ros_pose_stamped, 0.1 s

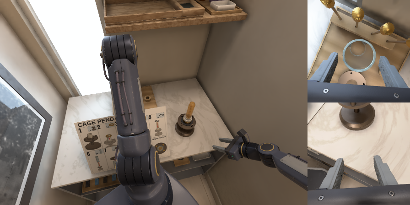R 471 121 838, -8 70 -71, 99 12 0, 50. L 290 731 936, 2 29 -96, 100 -7 0, 70. Base. Head 54 50. Camera 18 64 1541, 38 52 -77, 81 -59 0
right_pose: {position: {x: 0.4709, y: 0.1212, z: 0.8377}, orientation: {x: -0.614, y: -0.691, z: -0.253, w: 0.285}}
right_gripper: {position: 0.0501}
left_pose: {position: {x: 0.2903, y: 0.7312, z: 0.9356}, orientation: {x: -0.723, y: -0.675, z: -0.107, w: 0.101}}
left_gripper: {position: 0.0701}
base: {forward: 0.0000, left: 0.0000, turn_left: 0.000}
head: {pan: 0.940, tilt: 0.872}

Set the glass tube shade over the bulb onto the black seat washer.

right_pose: {position: {x: 0.4710, y: 0.1215, z: 0.8376}, orientation: {x: -0.614, y: -0.691, z: -0.254, w: 0.285}}
left_pose: {position: {x: 0.2919, y: 0.7401, z: 0.9062}, orientation: {x: -0.723, y: -0.675, z: -0.108, w: 0.101}}
head: {pan: 0.937, tilt: 0.872}
